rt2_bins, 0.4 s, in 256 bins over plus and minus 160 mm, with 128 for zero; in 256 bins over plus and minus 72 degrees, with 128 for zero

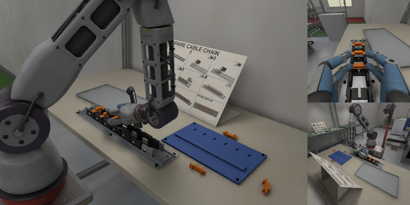R 640 109 910, 0 93 -37, 100 0 0, 33, tips 18 -25 147, 18 24 147, -18 24 147, -18 -24 147. Base. Camera 154 -574 1341, 64 64 -42, 71 -70 3

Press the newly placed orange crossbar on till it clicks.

0 128 128 124 128 128 128 188 128 128 128 128 128 128 128 128 128 128 127 128 128 128 128
